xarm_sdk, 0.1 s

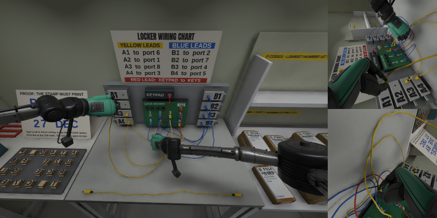R 526 -2 59, 77 -31 -56, 11 93 -35, 1, tips 13 34 125, 16 57 127, 7 44 68, -10 41 61, -22 40 55. L 538 216 260, 79 6 -61, -8 100 -1, 2, tips 13 -33 125, 16 -56 127, 7 -43 69, -10 -41 61, -21 -40 55. Base. Head 0 36. Camera 110 0 610, 78 0 -63, 0 -100 0
right.set_servo_cartesian([526.3, -1.5, 58.8, -148.0, 48.3, -161.7])
right.set_gripper_position(13)
right.move_thumb(13.4, 34.0, 125.3)
right.move_index(15.7, 57.1, 126.6)
right.move_middle(6.7, 43.7, 68.2)
right.move_ring(-10.0, 41.1, 61.0)
right.move_little(-21.6, 40.0, 55.4)
left.set_servo_cartesian([537.7, 216.5, 260.3, -179.5, 52.2, -174.9])
left.set_gripper_position(14)
left.move_thumb(13.4, -33.1, 124.8)
left.move_index(15.8, -56.1, 126.7)
left.move_middle(6.7, -43.4, 68.5)
left.move_ring(-9.6, -40.7, 60.7)
left.move_little(-21.3, -40.2, 55.2)
base.move(0.0, 0.0, 0.0)
head.move(0.0, 35.9)

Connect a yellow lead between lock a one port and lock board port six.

right.set_servo_cartesian([549.2, 9.4, 57.4, -147.9, 47.2, -157.5])
right.set_gripper_position(0)
right.move_thumb(15.4, 43.0, 123.3)
right.move_index(16.7, 49.4, 124.5)
right.move_middle(6.6, 43.7, 68.9)
right.move_ring(-10.1, 40.9, 61.1)
right.move_little(-21.3, 40.0, 55.4)
left.set_servo_cartesian([559.3, 214.5, 258.9, -180.3, 52.6, -180.0])
left.set_gripper_position(0)
left.move_thumb(14.2, -40.2, 123.0)
left.move_index(16.7, -48.5, 124.6)
left.move_middle(6.6, -43.4, 68.9)
left.move_ring(-9.7, -40.8, 60.4)
left.move_little(-21.0, -40.2, 55.2)
base.move(-0.1, 0.0, 0.0)
head.move(0.1, 35.9)
